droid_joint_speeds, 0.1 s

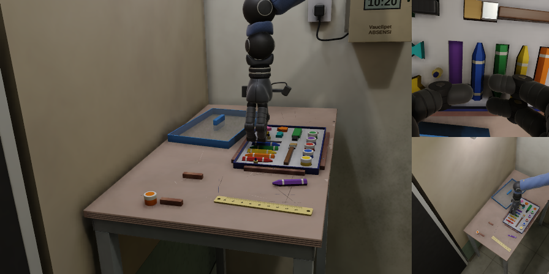R joints 80 64 -110 95 -60 -3 30, 674 -520 27, 0 9 -100, 1 100 9, 16, tips 0 -20 159, 15 18 160, -15 18 160. Torso joints 893. Base. Camera 464 622 437, 29 -90 -32, -96 -29 -5

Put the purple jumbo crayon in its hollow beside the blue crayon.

[0.13, 0.04, -0.03, 0.37, -0.09, -0.14, 0.12, 0.88, 0.000, 0.000, 0.000, 0.000, 0.000, 0.000, 0.000, 0.000, 0.000, 0.000, 0.000, 0.000, 0.00]
